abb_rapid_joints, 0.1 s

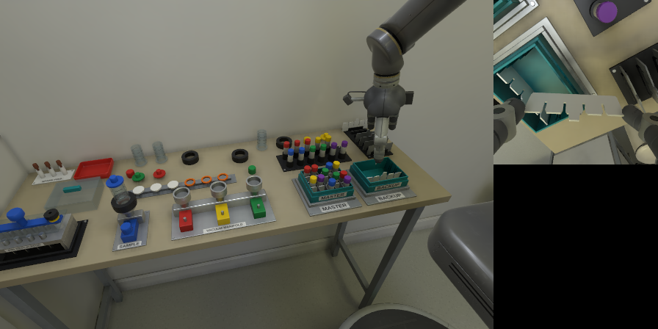R joints -28 19 -17 120 -18 57 32, 475 62 100, -8 -15 -99, 83 -55 2, 104, tips 0 -66 176, 30 100 174, 0 61 178, -30 101 173. Torso joints 721. Base. Camera -103 547 554, 77 -12 -62, -18 -98 -4
MoveAbsJ [-28.4,18.6,-17.0,119.9,-18.0,56.8,32.5], vmax, fine, tool0;
g_MoveTo 103.8;
Set_thumb [0.0,-66.3,175.8];
Set_index [30.3,100.4,173.8];
Set_middle [0.0,60.8,178.1];
Set_ring [-30.3,100.8,173.3];
Set_torso [720.8];
Set_base [0.0,0.0,0.0];

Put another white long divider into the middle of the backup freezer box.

MoveAbsJ [-30.4,18.3,-19.6,121.0,-14.4,58.7,47.8], vmax, fine, tool0;
g_MoveTo 88.8;
Set_thumb [0.0,-60.7,176.1];
Set_index [30.3,100.0,174.0];
Set_middle [0.0,52.7,178.2];
Set_ring [-30.3,100.5,173.5];
